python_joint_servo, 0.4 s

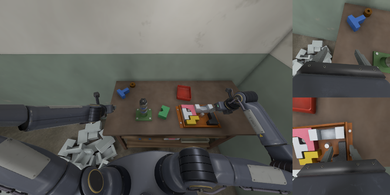R joints 105 70 107 101 93 -86 7, 342 -546 88, 26 -1 -97, -16 -99 -4, 54. L joints 19 24 29 131 64 -31 103, 472 178 117, 64 -3 -77, -5 -100 0, 90. Torso joints 511. Camera 47 -14 699, 62 -10 -77, -17 -99 0
right.servo_j([1.836, 1.225, 1.863, 1.766, 1.623, -1.501, 0.114])
right.gripper.move(0.054)
left.servo_j([0.323, 0.419, 0.504, 2.281, 1.113, -0.539, 1.795])
left.gripper.move(0.090)
torso.move(0.511)

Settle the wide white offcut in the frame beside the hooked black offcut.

right.servo_j([1.557, 1.125, 1.692, 1.457, 1.727, -1.746, 0.072])
left.servo_j([0.329, 0.432, 0.506, 2.282, 1.089, -0.547, 1.813])
torso.move(0.514)
